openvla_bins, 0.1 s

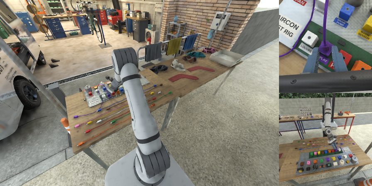R -281 -7 934, -56 41 72, 37 -65 66, 24. Base. Camera 708, 0 -72 -70

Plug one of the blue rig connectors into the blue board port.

135 121 119 128 128 128 57 128 128 128
